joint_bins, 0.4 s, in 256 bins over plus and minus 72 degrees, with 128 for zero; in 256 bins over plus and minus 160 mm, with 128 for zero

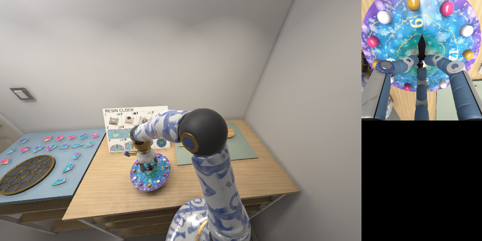R joints -27 22 16 110 -8 50 82, 385 274 97, 1 0 -100, 82 -57 0, 13, tips 0 -15 147, 12 7 147, -13 7 147. Torso joints 529. Base. Camera 25 143 704, 77 -8 -64, -10 -99 0

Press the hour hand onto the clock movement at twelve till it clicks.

128 128 128 128 128 128 128 0 128 129 127 127 127 127 130 127 127 128 128 128 128
